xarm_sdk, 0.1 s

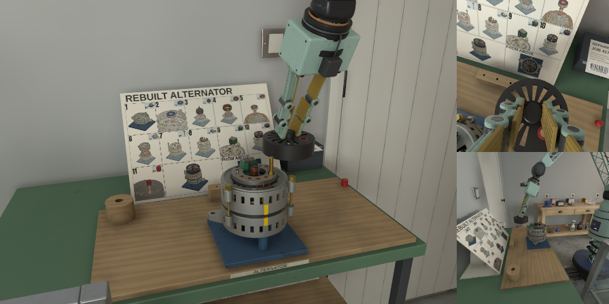R 999 148 219, 41 7 -91, 17 -99 0, 29. Camera 245 492 470, 90 -23 -36, -26 -97 -2
arm.set_servo_cartesian([998.7, 147.6, 218.9, 179.9, -24.6, 9.8])
arm.set_gripper_position(141)

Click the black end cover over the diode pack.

arm.set_servo_cartesian([973.1, 175.2, 256.5, 180.0, -24.0, 9.8])
arm.set_gripper_position(0)
